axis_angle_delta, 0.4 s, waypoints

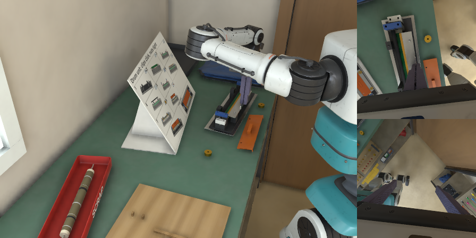R 290 -331 321, 0 0 -100, 0 -100 0, 128. L 473 170 64, 0 0 -100, -66 -75 0, 2. Base. Camera -620 752 782, 80 -24 -55, -28 -96 1

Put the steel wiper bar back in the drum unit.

right position: 0.0 0.0 0.0
left position: 0.0 0.0 -0.1; rotation: -0.54 -0.60 0.59 0.6; gripper: 2.2
base: 0.0 0.0 0.0
